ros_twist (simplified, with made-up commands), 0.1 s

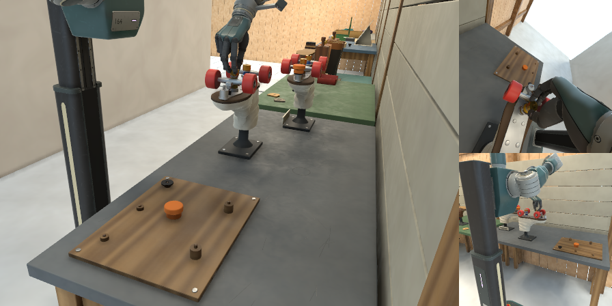R 480 -1 1035, 0 0 -100, -14 -99 0, 15, tips 15 31 124, 24 61 125, 5 62 124, -10 43 56, -22 42 51. Base. Camera 814 -921 1199, -32 86 -40, 93 36 5

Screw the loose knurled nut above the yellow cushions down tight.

twist: {linear: {x: -0.008, y: 0.006, z: 0.008}, angular: {x: -0.04, y: -0.01, z: -0.43}}
gripper: {position: 0.000}
thumb: {thumb_x: 0.000, thumb_y: 0.000, thumb_z: 0.000}
index: {index_x: 0.000, index_y: 0.000, index_z: 0.000}
middle: {middle_x: 0.000, middle_y: 0.000, middle_z: 0.000}
ring: {ring_x: 0.000, ring_y: 0.000, ring_z: 0.000}
little: {little_x: 0.000, little_y: 0.000, little_z: 0.000}
cmd_vel: {linear: {x: 0.000, y: 0.000}, angular: {z: 0.00}}
